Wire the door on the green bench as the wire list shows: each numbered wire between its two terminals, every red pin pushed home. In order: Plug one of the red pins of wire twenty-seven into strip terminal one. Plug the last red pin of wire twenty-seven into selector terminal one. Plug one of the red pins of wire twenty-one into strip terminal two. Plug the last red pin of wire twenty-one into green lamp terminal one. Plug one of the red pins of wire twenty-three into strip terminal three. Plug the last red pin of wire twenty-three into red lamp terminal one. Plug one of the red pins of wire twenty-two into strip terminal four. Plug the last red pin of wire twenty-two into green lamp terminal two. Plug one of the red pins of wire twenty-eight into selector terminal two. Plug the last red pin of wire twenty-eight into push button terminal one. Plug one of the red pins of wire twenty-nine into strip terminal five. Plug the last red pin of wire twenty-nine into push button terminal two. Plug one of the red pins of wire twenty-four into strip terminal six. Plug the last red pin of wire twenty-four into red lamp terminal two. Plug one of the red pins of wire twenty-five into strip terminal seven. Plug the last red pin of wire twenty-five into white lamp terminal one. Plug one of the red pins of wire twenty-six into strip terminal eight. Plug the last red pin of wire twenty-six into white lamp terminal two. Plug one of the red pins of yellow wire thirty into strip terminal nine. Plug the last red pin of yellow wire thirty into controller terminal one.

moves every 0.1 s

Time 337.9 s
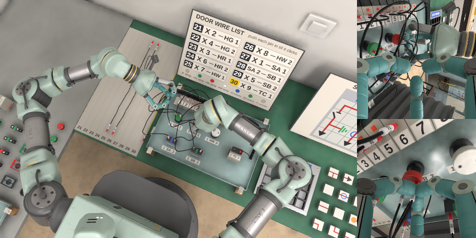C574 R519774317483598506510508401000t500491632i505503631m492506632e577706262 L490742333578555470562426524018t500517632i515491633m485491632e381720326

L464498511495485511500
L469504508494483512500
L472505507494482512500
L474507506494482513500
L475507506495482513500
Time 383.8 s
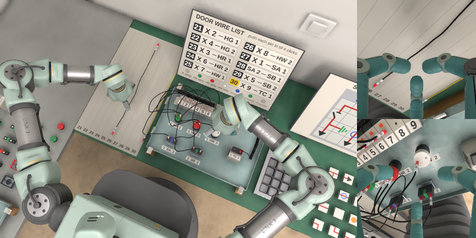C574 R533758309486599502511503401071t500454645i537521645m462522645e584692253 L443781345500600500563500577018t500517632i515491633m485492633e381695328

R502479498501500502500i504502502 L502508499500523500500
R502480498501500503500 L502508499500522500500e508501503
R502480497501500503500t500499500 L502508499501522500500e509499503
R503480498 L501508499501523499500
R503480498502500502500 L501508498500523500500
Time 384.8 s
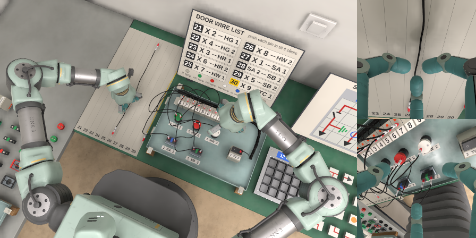C574 R535741309479598505510508401078t500453647i541523647m460524647e587685247 L445790345500600500598500517018t500517632i515491633m485492633e385697330

R503480498501500503500 L500516499500513500500
R502480498501500502500 L501516499
R502480498502500503500 L500515499t500496500i496502500m504502500
R500480499502500503500 L500509499t500495500
R499479500502500504500 Lt500495500i496503500m504502500
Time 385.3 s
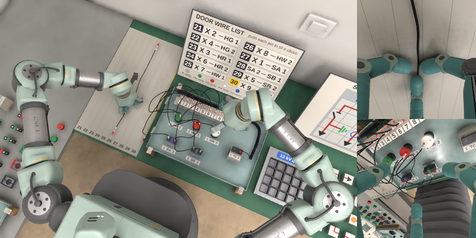C574 R536732308475597508510510401078t500453647i541523647m460524647e588681244 L445797345499600499600501506013t500514632i512493633m487493632e387700330

R497477502503500506500 L500501499t500496500i495503500m499499501
R494473504505500509500 Lt500496500m498499501
R489467507507500513500 Lt500496500i495503500
R484461510509501516500 Lt500496500i496503500
R483462510509501516500 Lt500495500i496502500
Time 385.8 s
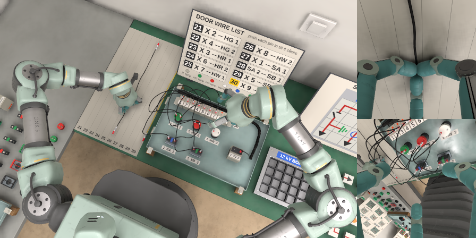C574 R532719311461591515507520402078t500453647i541523647m460524647e589681242 L445797345500600500600500506004t500508633i506496633m488493631e387700330

R485469508508501514500 Lt500495500i495503500
R491481505505500509500 L499501498500500500500t500499499i497502499
R496491502 Lt500497498i496503497m503502499
Lt500495497i494505495m505503498
R499499499 L499500498t500495497
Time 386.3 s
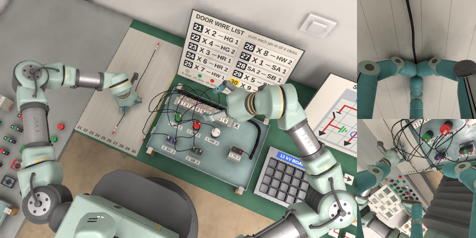C574 R528711314450584522504527404078t500453647i541523647m460524647e590682242 L445797345500600500600500506003t500507633i506496634m487493632e387700330

L499492498500500500500
L499482498500501500500
L500471500500503500500
L501463502500505500500
L502456503500508500500
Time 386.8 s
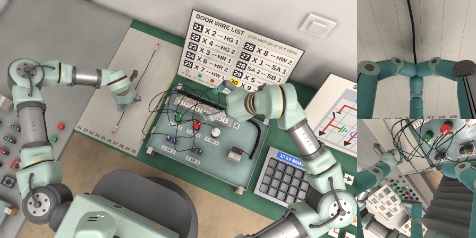C574 R528711314450584522504527404078t500453647i541523647m460524647e590682242 L445789345500600500600500503000t500506633i506496634m491495631e386695330

L503450504500510500500
L503445505500512500500
L503444505500513500500
L503446505500513500500
L503451504500512500500e502470494
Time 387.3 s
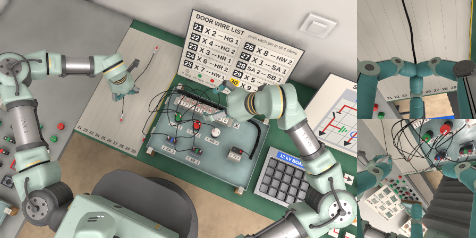C574 R528711314450584522504527404078t500453647i541523647m460524647e590682242 L447766348500600500599500485000t500506633i506496634m491495631e384682327

L502459504500510500500
L502468503500507500500
L501481501499504500500
hold
hold
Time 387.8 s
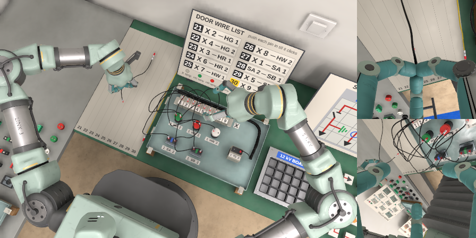C574 R528711314450584522504527404078t500453647i541523647m460524647e590682242 L447754349500600500597500475000t500506633i506496634m491495631e384674325

hold
hold
hold
hold
hold
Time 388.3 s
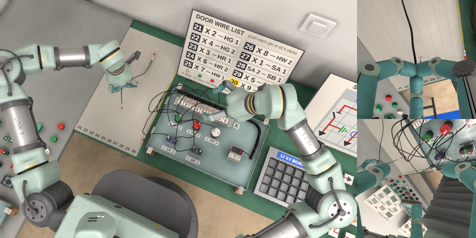C574 R528711314450584522504527404078t500453647i541523647m460524647e590682242 L447754349500600499597500475000t500506633i506496634m491495631e384674325

L499500499
hold
hold
hold
hold
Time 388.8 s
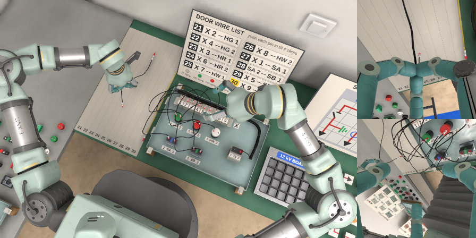C574 R528711314450584522504527404078t500453647i541523647m460524647e590682242 L447755349500600499597500475000t500506633i506496634m491495631e384675326

L500498498
hold
hold
L501489499499500498500
L503476498497499495500
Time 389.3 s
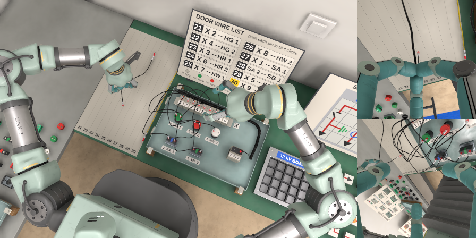C574 R528711314450584522504527404078t500453647i541523647m460524647e590682242 L447754349501600499597499475000t500506633i506496634m491495631e384674325

L505459498495497490500
R499499498 L506446497492496487500
L507437498491495485500
L508433497490495484500
L509432497489495483500
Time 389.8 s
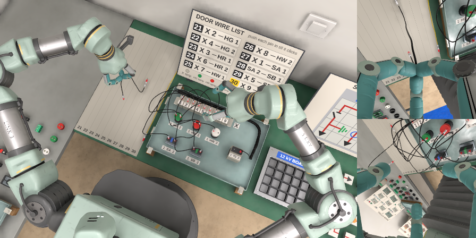C574 R528711314450584522504527404078t500453647i541523647m460524647e590683242 L451731348520597489596478482000t500506633i506496634m491495631e377670321

L510432497489495483500
L511432496489495483500
L512433494490495483500e500488495
L516435491490495483500
L521437487490495484500
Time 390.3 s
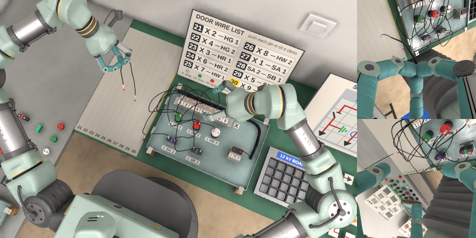C574 R528711314450584522504527404078t500453647i541523647m460524647e590682242 L457701346546586476588452495000t500506633i506496634m491495631e374665318

L528441482491496486500
L533445478492496487500
L539452475493496488500
L543458471493497489500e519489503
L546464468494497490500
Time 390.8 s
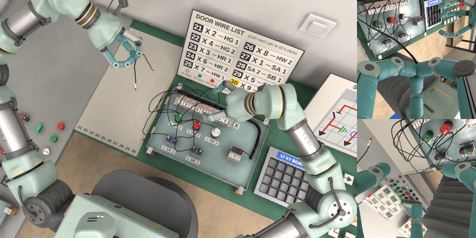C574 R528711314450584522504527404078t500453647i541523647m460524647e590682242 L472678337563572470576436507000t500506633i506496634m491495631e380660318

Rt500502500i498499500m501499500 L549467466495498491500
R499499499t500509494i491495492m509495492 L549471465495498492500
R496500500500500501500t500512489i489494489m510494489 L549472465495498493500
R494501501t500512488i489494488m511493488 L545474468496498493500
R493501501501500501500t500509494i499500500m501499500 L542476470497498494500e526488500
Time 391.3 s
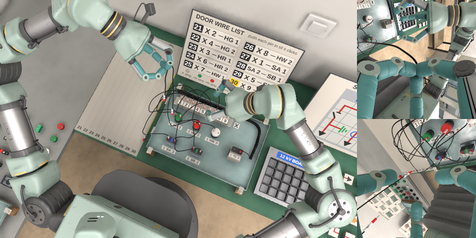C574 R527712314449583522504527404052t500465637i529517636m471517636e590683243 L494665323572562467568428514000t500506633i506496634m491495631e390655319

R493501501501500501500t500506500i492495498m509495498 L536479474497498494500e524489499
R493501501t500496503i498499497m503498497 L531481477497498495500
R493502502501500501500t500497498i499499495m501499495 L525484481498499495500
R492501502501500501500t500501496i501501498m499501498 L520487485498499496500
R492501502m499501499 L515490489
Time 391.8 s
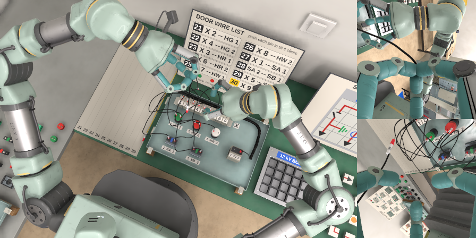C574 R524713316448582523503528404045t500468634i526515633m474515633e589684244 L508657313577555466562424518000t500506633i506496634m491495631e399651319

R492501502500500501500 L510493492499499498500
R493501502500500501500 L506495494
R493501501501500501500 L502497496
R493501501501500501500
R493501501501500501500
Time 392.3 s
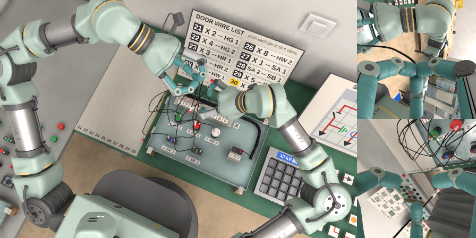C574 R521714317447581523503529404044t500470633i526515633m474515633e588685246 L511655311578553466561423520000t500506633i506496634m491495631e401650318

R494501501
hold
hold
hold
hold
